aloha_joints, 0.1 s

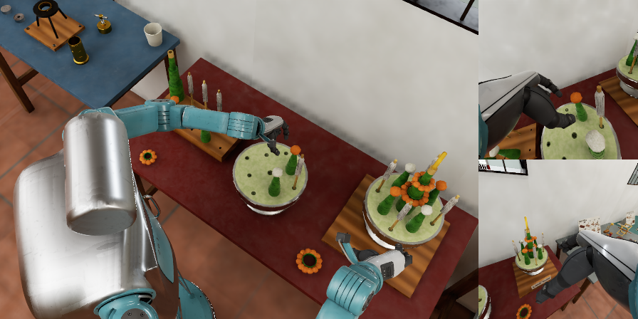R joints 75 50 -44 98 -114 76 -113, 573 -236 552, 17 55 -82, 96 -29 0, 96, tips 15 -12 123, 21 106 124, 4 106 125. L joints 43 32 -40 107 14 -94 88, 550 217 335, 25 -24 -94, -73 -68 -2, 28, tips 21 -15 125, 21 -78 126, 5 -40 64. Torso joints 439. Camera 165 -466 1533, 18 48 -86, 94 -33 1
[0.747, 0.552, -0.699, 1.872, 0.245, -1.635, 1.533, 0.30, 0.021, -0.015, 0.125, 0.021, -0.078, 0.126, 0.005, -0.040, 0.064, 1.302, 0.874, -0.765, 1.717, -1.989, 1.329, -1.968, 1.00, 0.015, -0.012, 0.123, 0.021, 0.106, 0.124, 0.004, 0.106, 0.125, 0.439]

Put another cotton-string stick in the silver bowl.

[0.662, 0.657, -0.628, 1.954, 0.245, -1.693, 1.622, 0.29, 0.021, -0.016, 0.125, 0.021, -0.078, 0.126, 0.005, -0.040, 0.064, 1.301, 0.874, -0.766, 1.717, -1.991, 1.328, -1.967, 1.00, 0.015, -0.012, 0.123, 0.021, 0.106, 0.124, 0.004, 0.106, 0.125, 0.440]
